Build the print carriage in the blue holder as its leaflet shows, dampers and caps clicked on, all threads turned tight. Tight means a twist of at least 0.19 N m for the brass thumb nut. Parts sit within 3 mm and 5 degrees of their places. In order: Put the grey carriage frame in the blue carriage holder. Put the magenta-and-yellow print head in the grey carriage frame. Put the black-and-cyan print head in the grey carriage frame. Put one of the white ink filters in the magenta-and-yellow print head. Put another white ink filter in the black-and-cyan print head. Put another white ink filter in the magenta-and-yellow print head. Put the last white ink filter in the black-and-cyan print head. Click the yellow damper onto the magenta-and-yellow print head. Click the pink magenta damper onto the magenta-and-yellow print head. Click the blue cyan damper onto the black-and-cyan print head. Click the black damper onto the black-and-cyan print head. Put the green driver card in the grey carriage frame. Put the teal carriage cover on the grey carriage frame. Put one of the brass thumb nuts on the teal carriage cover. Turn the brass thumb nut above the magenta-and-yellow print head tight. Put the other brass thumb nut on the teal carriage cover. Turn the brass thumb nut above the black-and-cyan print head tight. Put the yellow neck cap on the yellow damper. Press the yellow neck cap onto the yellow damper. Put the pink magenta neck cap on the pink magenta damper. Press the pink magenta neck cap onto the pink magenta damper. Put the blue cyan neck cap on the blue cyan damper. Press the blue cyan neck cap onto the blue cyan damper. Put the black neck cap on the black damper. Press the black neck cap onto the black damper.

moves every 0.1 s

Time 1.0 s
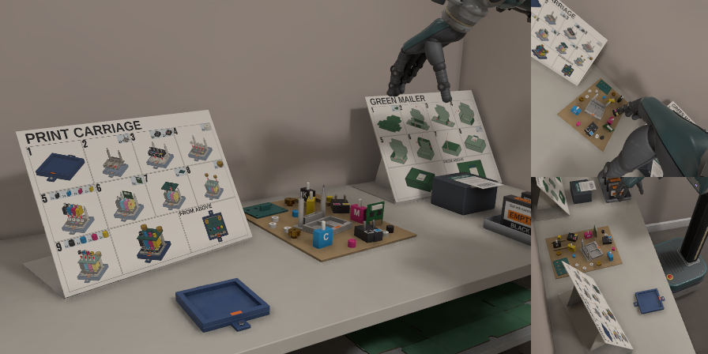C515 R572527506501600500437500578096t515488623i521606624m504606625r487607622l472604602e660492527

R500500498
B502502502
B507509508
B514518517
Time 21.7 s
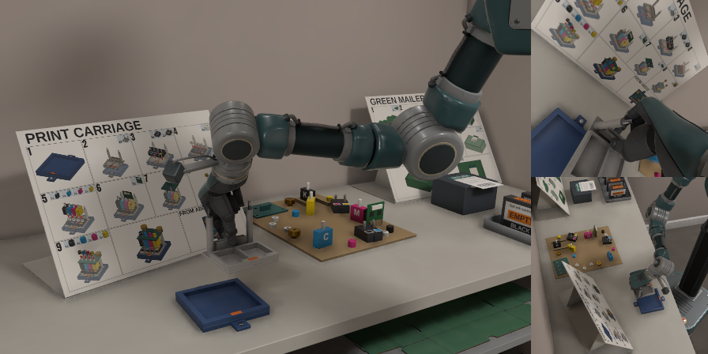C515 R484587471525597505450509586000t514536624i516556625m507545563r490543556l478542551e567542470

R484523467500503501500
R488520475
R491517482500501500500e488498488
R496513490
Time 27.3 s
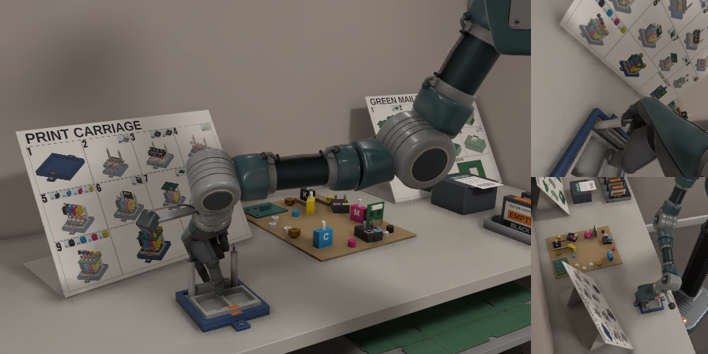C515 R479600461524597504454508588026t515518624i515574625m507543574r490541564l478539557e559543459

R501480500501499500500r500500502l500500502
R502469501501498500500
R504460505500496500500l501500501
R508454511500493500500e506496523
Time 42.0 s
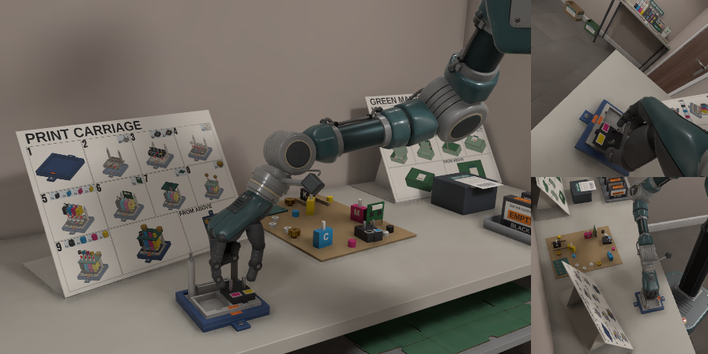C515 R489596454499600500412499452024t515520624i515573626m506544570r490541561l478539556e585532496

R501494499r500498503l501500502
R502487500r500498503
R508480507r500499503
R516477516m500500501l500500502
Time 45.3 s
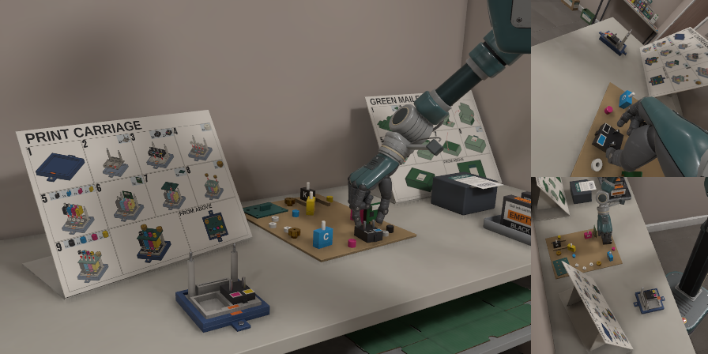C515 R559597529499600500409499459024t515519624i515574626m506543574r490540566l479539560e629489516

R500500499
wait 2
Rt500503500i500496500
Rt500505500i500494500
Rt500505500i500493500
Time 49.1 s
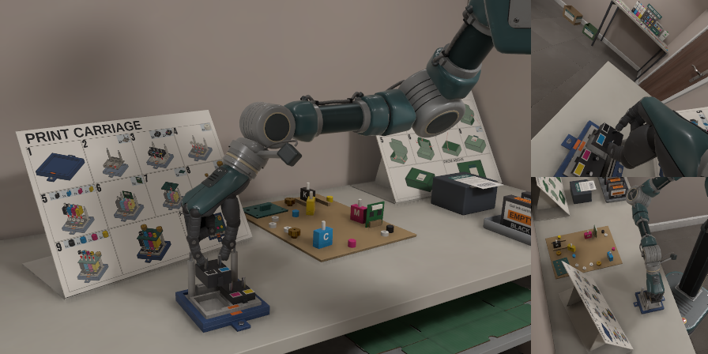C515 R480585449499600499412499452013t515526624i515564626m506545563r490543556l478542551e576530496

R500520498t502519495
R500512498t501514497i502487496
Rt501509498i501491498
R501501499
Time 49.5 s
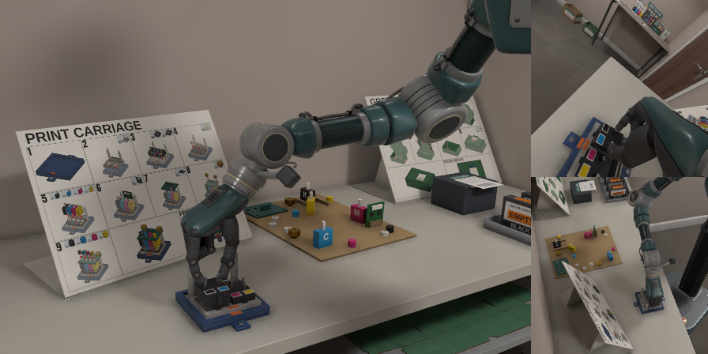C515 R480591448499600499412499452014t515526624i515564626m506545563r490543556l478542551e576532494

Rr500500501l500500501
Rm500500501
hold
R499500500500499500500
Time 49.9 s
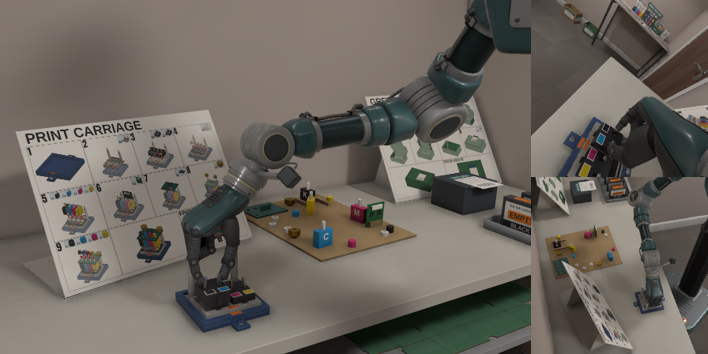C515 R480591448499600499412499452014t516526624i515565626m506545563r490543557l478542551e576532494

R499501501
R499502500499499500500
R501503499
R501502499
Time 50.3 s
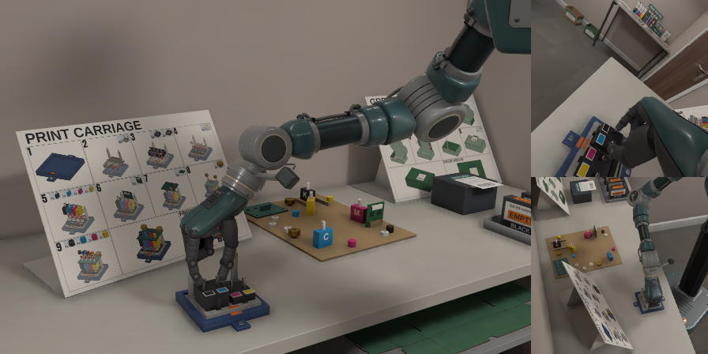C515 R479592449499600498413498451014t516526624i515565626m506545563r490543557l478542552e575531494

R501503499
R501503499
R501503498
hold
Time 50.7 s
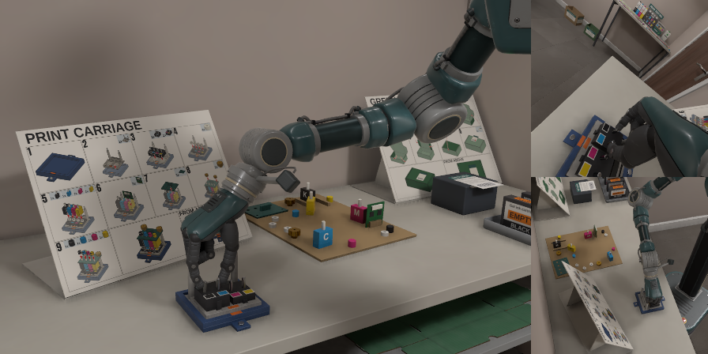C515 R480594449499600498413498451014t516526624i515565626m506545563r490543557l478542552e575532494

hold
hold
R500501499
R500504499
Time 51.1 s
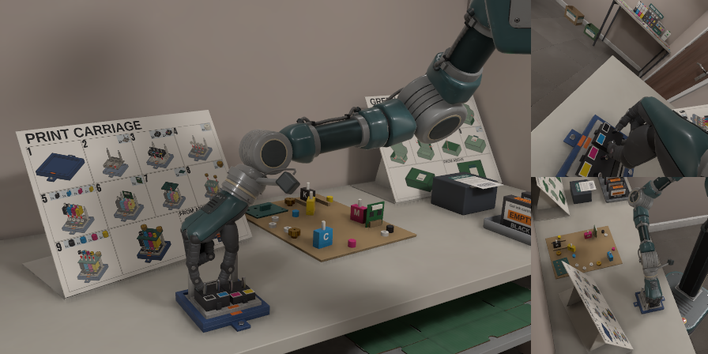C515 R480594449499600498413498451014t516526624i515565626m506545563r490543557l478542552e575532493

R500504499
R501503498t500510498i502489497
Rt500511497i502487496
R501502498t500513497i502485496
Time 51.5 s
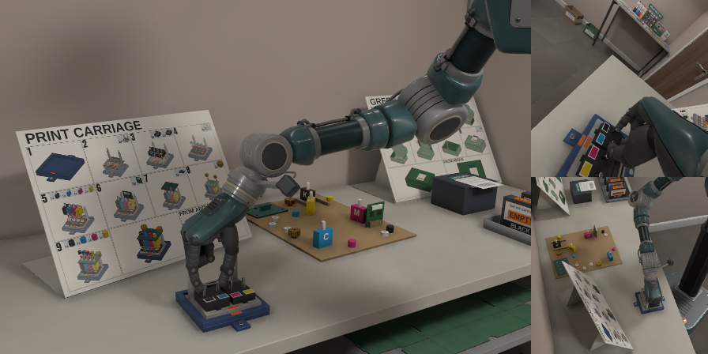C515 R479595449498600498413498451013t515526624i515564626m506545563r490543557l478542551e575532493

Rt500515496i502484495m500500499r499500499
Rt501517496i503483495l501500499
Rt501514497i502486496
Rt500504499i500495499m500500501r501500500l500500501
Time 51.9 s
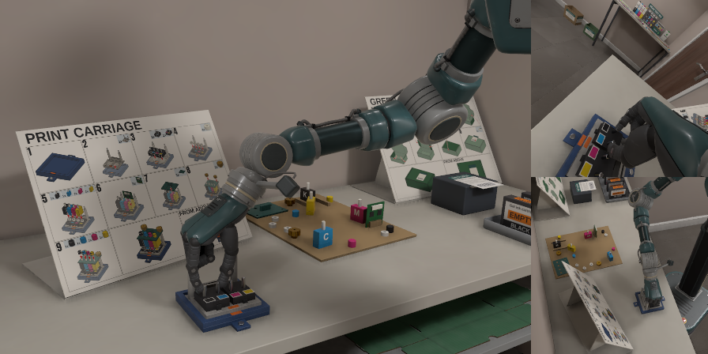C515 R479595449498600498413498451013t515526624i515564626m506545563r490543556l478542551e575532493

Rt500499500i500501500m500500501r501500501l500500501
Rt500498500i500501500
Rt500498500i500501500
Rt500497500i500502500
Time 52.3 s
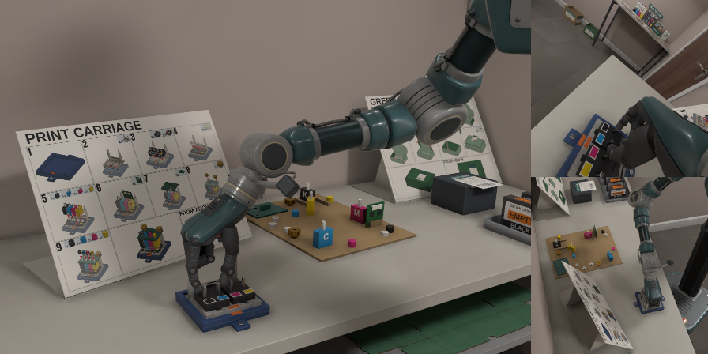C515 R479595449498600498413498451016t515524624i515567626m506545563r490543557l478542551e575532493

Rt500495500i500506500m500500502r500499501l500500501
Rt500496500i500505499m500499505r500497504l501498504
Rt500496500i500503499m500500506r499499504
Rt500496500m500500506r499498509l502498508
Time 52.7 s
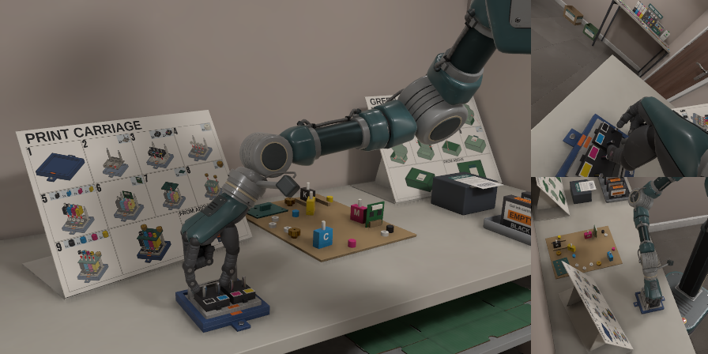C515 R479595449498600498413497451020t515523624i515571625m506544569r490541560l478539555e575532493

Ri500499500m500500505r499499508l501500507
R501498498t500496500i500499500m500499504r500499505l501501507
R501495497m500500502l501501505
R501490497t500497501m500500502r500500499
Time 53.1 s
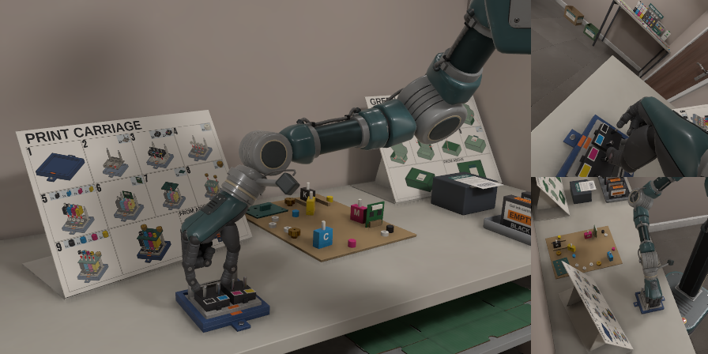C515 R480594449499600498413498451023t515520624i515571625m507544573r490540567l479539563e575532493

R501487499t501498501l501500501
R501488500t501500500l500499498
R500492499t500504500l500499497
R500495498l500500498
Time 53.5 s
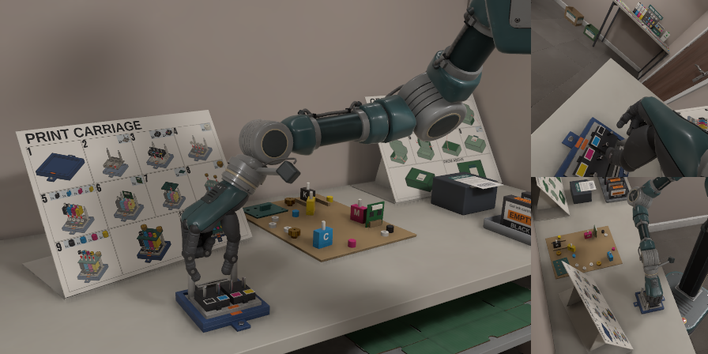C515 R480590449499600498413498451022t515520625i515571625m507544574r490540566l479539561e575531495

Rt500503500l500500498
Rt500502500
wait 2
Rt500497500i500505501
Rt500486502i500516502
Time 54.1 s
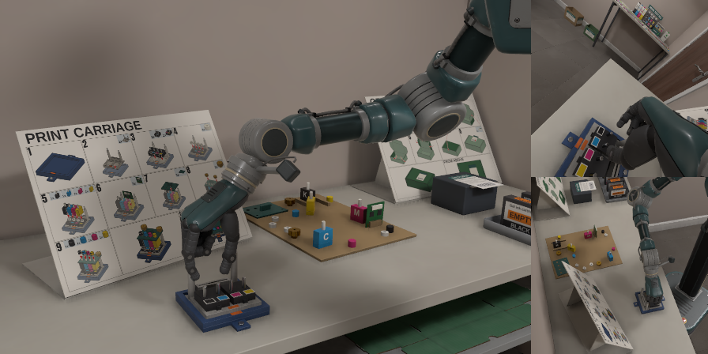C515 R480590449499600498413498451023t515521625i515574626m507544574r490540566l478539560e575531495

Rt500474501i500527500
Rt500470498i500528497
Rt500479496
Rt500489497
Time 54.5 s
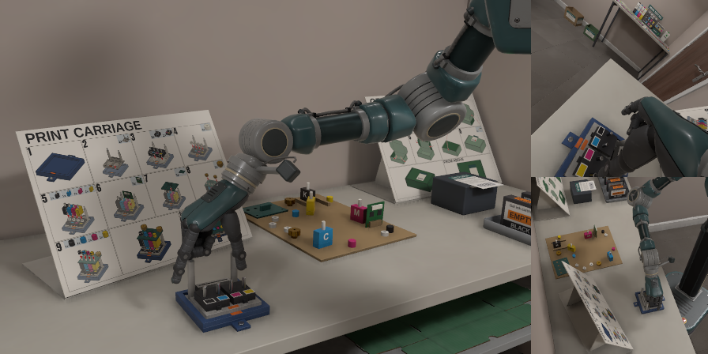C515 R480590449499600498413498451068t515490624i515604624m507544574r490540566l478539560e575531495

hold
hold
hold
R500495499t500505501i500496501
R501489501t500512502i500488502
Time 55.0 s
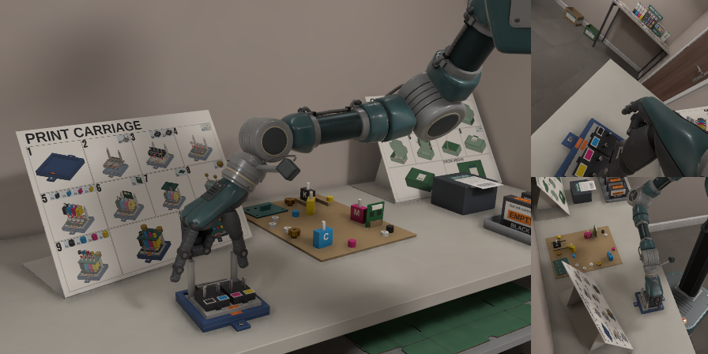C515 R480588449499600498413498451068t515491624i515603624m507544574r490540566l478539560e575531495

R503483508t500515501i500483497
R507481516500501500500t500513496i500486494
R511484528501502500500t500511491i500489487
R515491538501502500500t500512484i501489486
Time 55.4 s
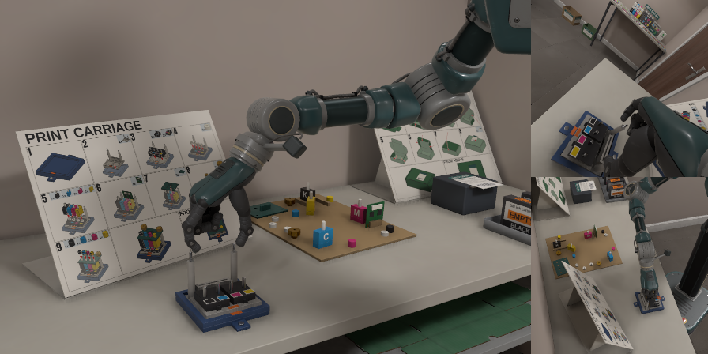C515 R483582458499600499412498453040t515509619i515582615m507544574r490540566l478539560e579527500

R517498544500503500500t501509486i502489489
R518503545500503500500t501511491i502490495
R517507544500503500500t501511496i501492499
R517509544501502500500
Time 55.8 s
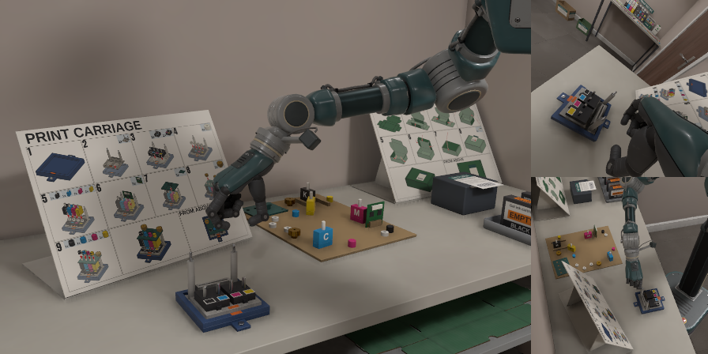C515 R491584478499600498410498456020t516522607i517570608m507544574r490540566l478539560e589520508

R517510544501502500500t500502499i500497500
R517510545500503500500
R517511544500503499500t500499500
R517511544501503499500t500499500i500499500
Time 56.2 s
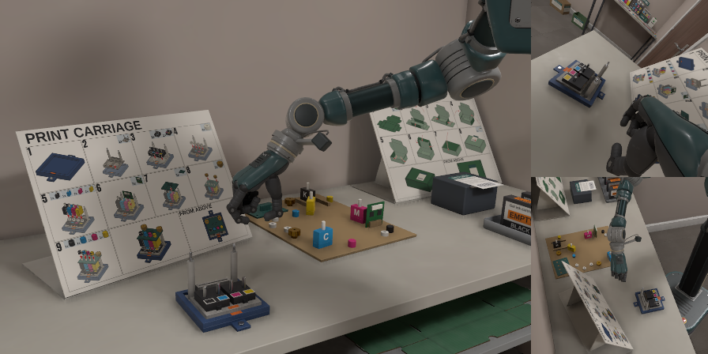C515 R498589497500600499409499460018t516523606i517568608m507544574r490540566l478539560e597515512

R517511544501503500500t500502500i500497499m500500499r500501499l501500499
R517511544i500501500m499500500r500501500l501500500
R518511544501502500500i500498500
R517511543501503500500t501501500i500501500
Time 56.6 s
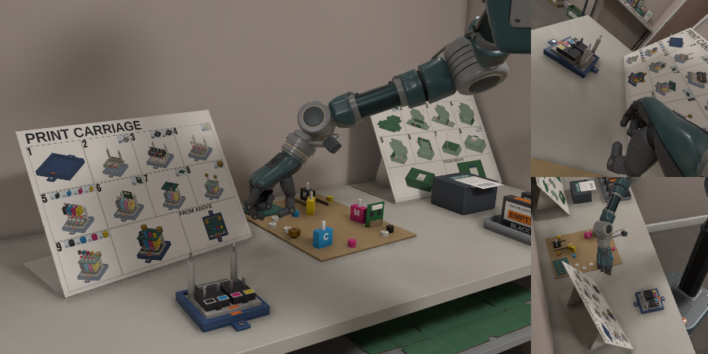C515 R506594516499600500407499463015t516525606i517567608m506544574r490540566l479539560e601513513

R517513542500503500500t501501500e500500501
R516514541500503500500i500501500
R514513537
R512513530501502500500m501500500
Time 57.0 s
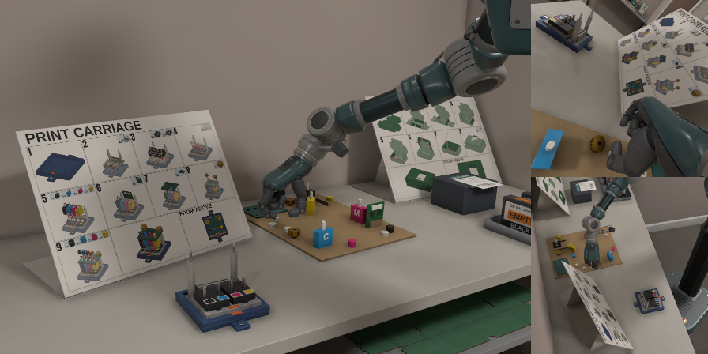C515 R512600533499600499406499466015t517526606i517568607m506544574r490540566l479539560e600514513

R509514521
R507513514
R503510506
R501507502
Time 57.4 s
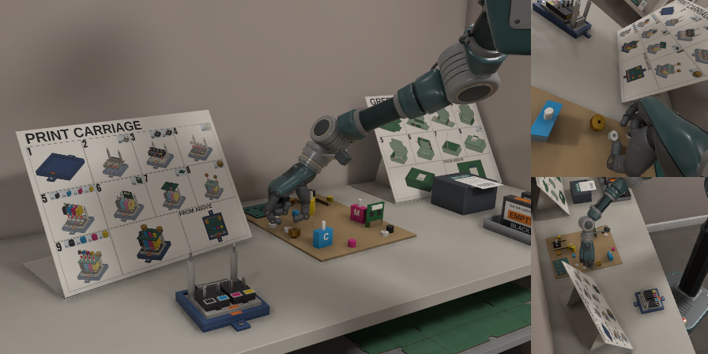C515 R515605539499600500405499467015t517526606i517568608m507544574r490540566l479539560e597517511

hold
R501500498
hold
hold
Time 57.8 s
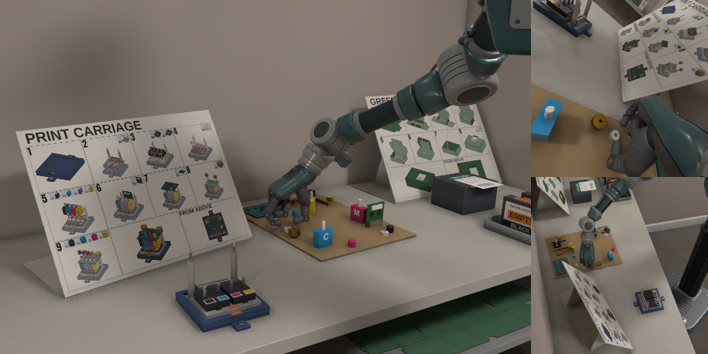C515 R515606539499600500405499467015t517526606i517568608m507544574r490540566l479539560e596517510

R500503498
R500507498
R500507498
R500505498
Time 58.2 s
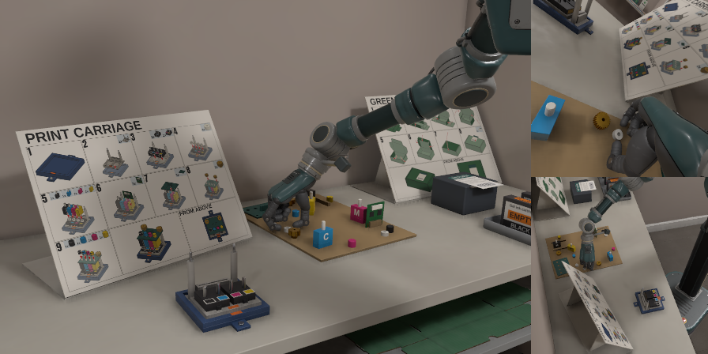C515 R515609539499600500405499467015t517526606i517568608m507544574r490540566l479539560e595519509

R501504499
R501502499
hold
hold
